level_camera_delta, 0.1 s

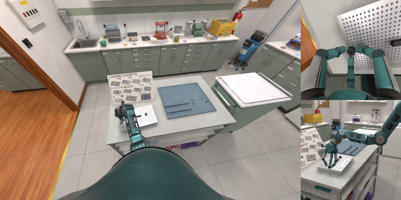R -238 770 417, -13 99 7, 87 14 -48, 30, tips 0 -23 152, 20 11 152, -21 12 152. Base. Camera 840, 0 78 63, 100 0 0

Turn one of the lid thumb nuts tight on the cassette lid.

R500499500503497498499t500501500i500500500m500499500 B500500500
